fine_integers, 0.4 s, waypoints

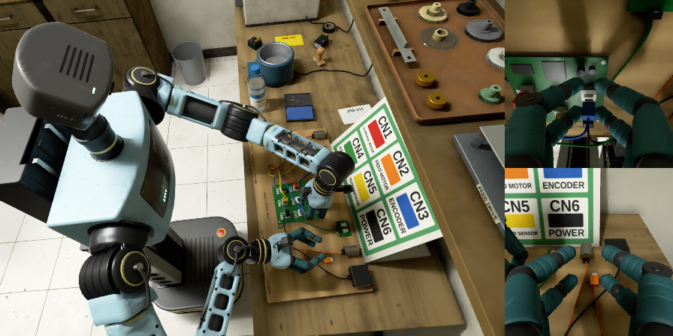R 480 -181 113, 94 1 -34, 1 -100 0, 26, tips 19 -21 131, 19 21 131, -19 21 131, -19 -21 131. L 495 -42 64, -19 -1 -98, 1 -100 1, 10, tips 19 13 131, 19 -13 131, -19 -14 131, -19 14 131. Base. Camera 349 -366 879, -1 51 -86, 99 -9 -7
48045,-18061,11338,-25694,-57,-17995,2589,1858,-2103,13110,1857,2105,13109,-1857,2105,13080,-1857,-2092,13108,49515,-4233,6405,31175,130,-2999,999,1856,1327,13104,1857,-1292,13097,-1857,-1397,13141,-1857,1390,13092,0,0,0

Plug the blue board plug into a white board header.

48041,-18064,11342,-25700,-67,-18000,2596,1858,-2108,13107,1857,2024,13098,-1857,2140,13070,-1857,-2102,13103,49396,-4220,5421,31284,418,-2965,1075,1856,1366,13067,1857,-1354,13075,-1857,-447,12792,-1857,578,12805,11,-6,0
